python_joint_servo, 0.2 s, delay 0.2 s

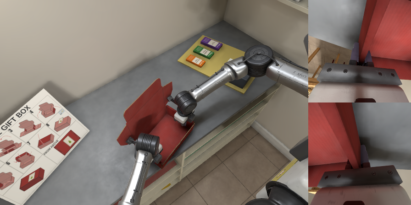R joints 86 1 -107 82 88 -72 67, 487 93 29, 0 0 -100, 27 -96 0, 9. L joints 48 63 -60 119 70 -91 66, 424 325 43, 0 0 -100, 27 -96 0, 9. Torso joints 461. Base. Camera 170 409 880, 49 -26 -83, -57 -82 -8
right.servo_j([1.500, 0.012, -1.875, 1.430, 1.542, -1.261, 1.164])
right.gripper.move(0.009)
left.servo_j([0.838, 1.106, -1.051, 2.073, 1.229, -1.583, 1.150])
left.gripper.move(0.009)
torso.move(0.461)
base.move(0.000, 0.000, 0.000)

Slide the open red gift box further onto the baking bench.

right.servo_j([1.500, 0.015, -1.874, 1.433, 1.543, -1.260, 1.168])
right.gripper.move(0.001)
left.servo_j([0.816, 1.096, -1.102, 2.045, 1.183, -1.522, 1.148])
left.gripper.move(0.008)
